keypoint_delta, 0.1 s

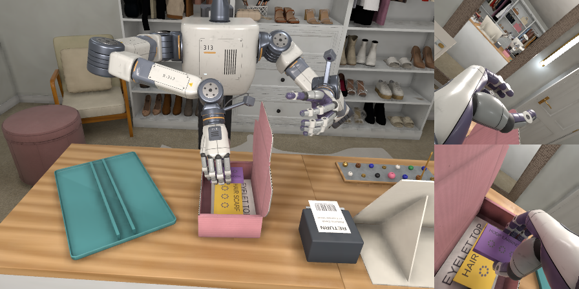R 35 512 706, 15 99 1, 0 1 -100, 50, tips 15 14 124, 21 79 125, 5 79 125, -12 79 122, -27 77 109. L 198 303 662, -87 4 -49, -49 2 87, 44, tips 44 -11 122, 22 -66 127, 3 -74 129, -15 -69 124, -33 -67 112. Base. Camera 629, 1 51 86, 100 -2 0

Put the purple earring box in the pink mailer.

R500500500500500485500500515t500515498i500492499m500497499r500497500l500500500 L500500500504500492496500508t509499498i499509499m500510499r502510498l502504500
